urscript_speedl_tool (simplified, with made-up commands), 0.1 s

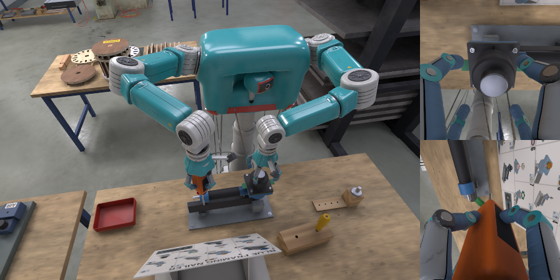R -55 577 376, -2 100 0, -71 -1 -70, 35, tips 0 -23 122, 24 0 122, 0 25 122, -24 0 122. L 158 693 480, 1 100 0, -60 0 -80, 85, tips 0 50 124, 49 0 123, 0 -49 123, -49 0 123. Base. Camera 962, -4 73 68, 100 5 0

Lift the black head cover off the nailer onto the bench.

right: speedl(in_tool([0.000, 0.000, 0.000, 0.00, 0.00, 0.00]), a=5)
right: rq_move(215)
right: set_thumb([0.000, 0.000, 0.000])
right: set_index([0.000, 0.000, 0.000])
right: set_middle([0.000, 0.000, 0.000])
right: set_ring([0.000, 0.000, 0.000])
left: speedl(in_tool([0.002, 0.006, 0.003, 0.00, 0.00, 0.00]), a=5)
left: rq_move(81)
left: set_thumb([0.000, 0.000, 0.000])
left: set_index([0.000, 0.000, 0.000])
left: set_middle([0.000, 0.000, 0.000])
left: set_ring([0.000, 0.000, 0.000])
set_base([0.000, 0.000, 0.00])
